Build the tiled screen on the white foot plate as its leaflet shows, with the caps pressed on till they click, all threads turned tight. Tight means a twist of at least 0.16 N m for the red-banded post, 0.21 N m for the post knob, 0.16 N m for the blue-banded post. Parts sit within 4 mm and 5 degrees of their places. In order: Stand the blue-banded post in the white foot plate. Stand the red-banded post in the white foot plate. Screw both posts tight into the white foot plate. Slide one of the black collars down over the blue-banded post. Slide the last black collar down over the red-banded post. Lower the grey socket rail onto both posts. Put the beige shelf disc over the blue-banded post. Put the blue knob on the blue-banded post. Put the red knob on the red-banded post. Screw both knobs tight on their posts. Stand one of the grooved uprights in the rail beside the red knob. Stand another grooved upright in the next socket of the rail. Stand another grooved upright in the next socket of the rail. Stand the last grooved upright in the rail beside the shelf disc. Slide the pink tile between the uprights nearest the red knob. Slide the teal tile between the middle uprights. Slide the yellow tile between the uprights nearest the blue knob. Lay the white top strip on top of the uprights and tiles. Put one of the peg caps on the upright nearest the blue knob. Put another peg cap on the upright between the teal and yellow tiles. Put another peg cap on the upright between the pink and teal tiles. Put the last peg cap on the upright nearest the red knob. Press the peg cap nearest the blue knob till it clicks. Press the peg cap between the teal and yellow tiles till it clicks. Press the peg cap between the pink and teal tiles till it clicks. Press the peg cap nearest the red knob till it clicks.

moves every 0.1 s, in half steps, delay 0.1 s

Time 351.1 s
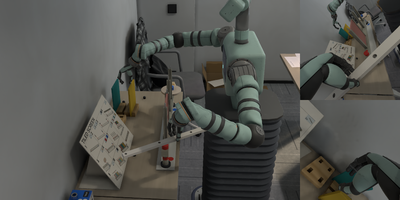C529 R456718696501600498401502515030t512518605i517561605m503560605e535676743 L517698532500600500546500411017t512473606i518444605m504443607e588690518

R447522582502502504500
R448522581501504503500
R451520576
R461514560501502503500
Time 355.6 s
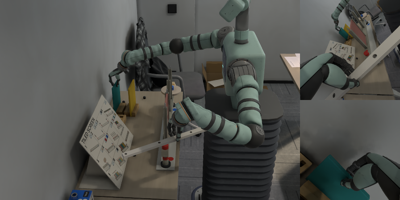C529 R438736721500600500402500518005t513527605i518545605m503545606e533682736 L517698532500600500546500411017t512473606i518444605m504443607e588690518

R503474502
R503446502
R504422500
R509404496e498454518
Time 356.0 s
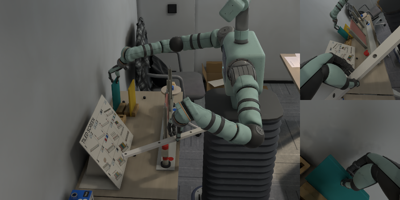C529 R438728721500600500402500518005t513527605i518546605m503545606e533680737 L517698532500600500546500411017t512473606i518444605m504443607e588690518

R521398485e504454524
R532402475e508456526
R539404470500498500500
R542404467
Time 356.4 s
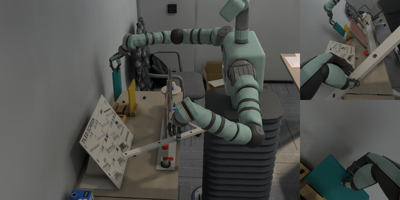C529 R443707717499600500402499518005t513527605i518546605m503545606e534671743 L518698532500600500546500411017t512473606i518444605m504443607e588690518

R543404465498498499500
R543404465
R542404467498498499500
R542404467
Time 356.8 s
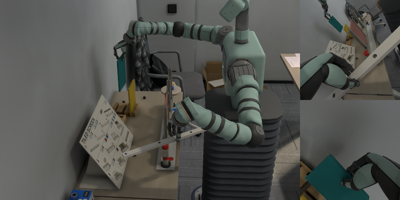C529 R451686709499600500401499516005t513527605i518546605m503545606e535661747 L517698532500600500546500411017t512473606i518444605m504443607e588690518

R542404467498498499500
R543404465
R546408463
R551412459498498499500
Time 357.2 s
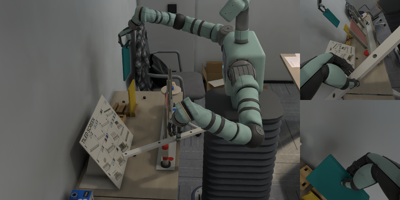C529 R460665701499600499401499515005t513527605i518546605m503545606e536649746 L517698532500600500546500411017t512473606i518444605m504443607e588690518

R559422454
R566434447499498502500
R572448441499496502500
R577460437498496499500
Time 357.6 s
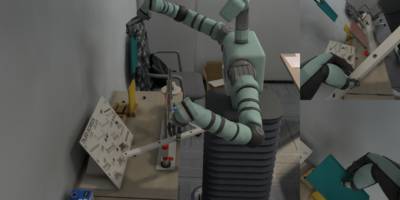C529 R474650690498600499401498514005t513527605i518546605m503545606e538637744 L517698532500600500546500411017t512473606i518444605m504443607e588690518

R578474435
R580486432498498499500
R581494430498496499500
R581498430498496499500
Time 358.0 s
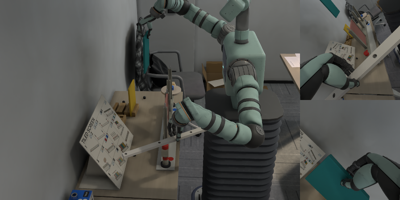C529 R491646674498600498401498511005t513527605i518546605m503545606e540627740 L518698532500600500546500411017t512473606i518444605m504443607e588690518

R582498431497496501500
R581498433e505464458
R574506437498498499500
R562516449498498499500
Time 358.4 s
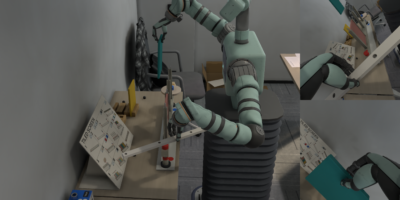C529 R506646661497600497400497509005t513527605i518546605m503545606e542618733 L518698532500600500546500411017t512473606i518444605m504443607e588690518

R539528470498498499500
R516534489
R504522500
R502506504
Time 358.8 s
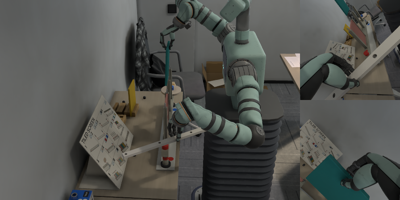C529 R515653652497600497400497508005t513527605i518546605m503545606e542615727 L518698531500600500546500411017t512473606i518444605m504443607e588690518

hold
hold
R502496501502498497500
R499496502504496493500
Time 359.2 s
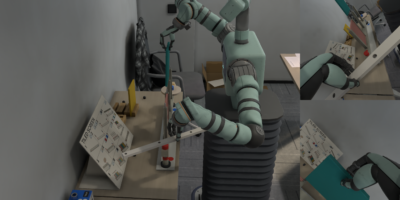C529 R515653653498600497400498508005t513527605i518546605m503545606e541616727 L518698532500600500546500411017t512473606i518444605m504443607e588690518

R497496501506496494500
R499498502505498496500
hold
hold
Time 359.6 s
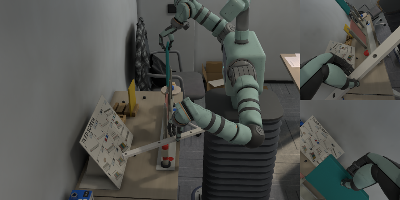C529 R514653652502600501400502506005t513527605i518546605m503545606e541616726 L517698532500600500546500411017t512473606i518444605m504443607e588690518

R503494502500500500500
hold
hold
R500504504
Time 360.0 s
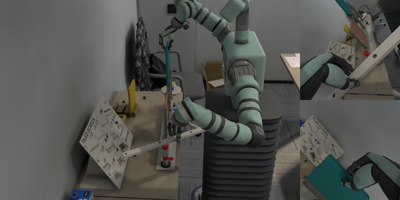C529 R514653652502600501400502506005t513527605i518546605m503545606e541616726 L518698532500600500546500411017t512473606i518444605m504443607e588690518

R498508508
R500512507
R502516504
R504522500
